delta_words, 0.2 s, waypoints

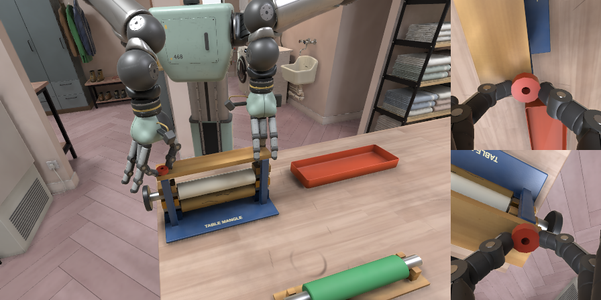R -176 331 477, 0 100 0, -71 0 -70, 20, tips 0 -20 144, 23 84 143, 0 18 146, -23 84 143. L 81 332 592, -1 100 0, -7 0 100, 20, tips 0 20 144, 23 -79 145, 0 -18 146, -23 -79 145. Base. Camera 544, -3 52 86, 100 5 0

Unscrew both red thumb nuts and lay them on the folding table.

R left 1 up 2 away 1 cw 3 close 14t500515494i500503498m500477490r500503499 L left 1 up 2 away 1 cw 3 close 14t500485494i500500500m500523490r500500500 B500500500
